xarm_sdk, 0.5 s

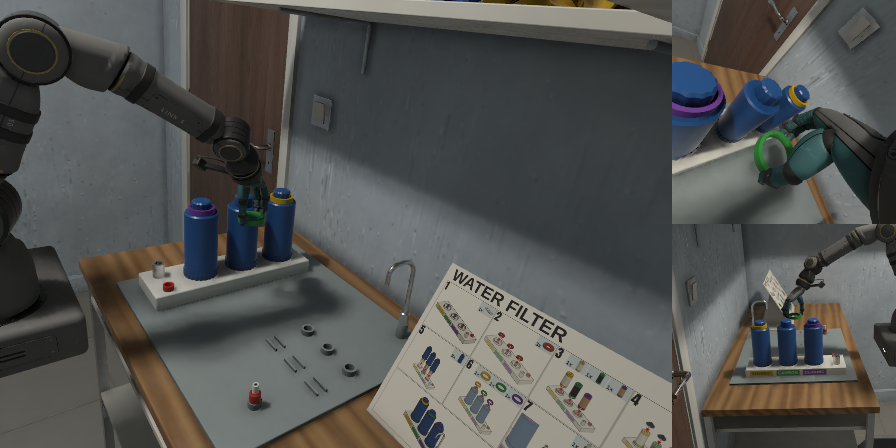R 526 -3 219, 0 0 -100, 86 50 0, 52, tips 13 6 105, 20 70 106, 6 70 105. Base. Camera 66 -805 608, 61 69 -39, 78 -62 12
arm.set_servo_cartesian([526.3, -3.0, 219.5, 180.0, 0.2, 120.3])
arm.set_gripper_position(550)
arm.move_thumb(12.7, 5.6, 104.8)
arm.move_index(19.6, 70.3, 105.7)
arm.move_middle(5.6, 70.5, 105.4)
base.move(0.0, 0.0, 0.0)

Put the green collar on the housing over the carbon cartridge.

arm.set_servo_cartesian([555.3, 87.8, 256.8, 179.8, 0.1, 120.2])
arm.set_gripper_position(395)
arm.move_thumb(12.8, 12.8, 104.8)
arm.move_index(19.2, 67.8, 105.6)
arm.move_middle(5.7, 66.0, 104.6)
base.move(-0.2, 0.1, 0.0)
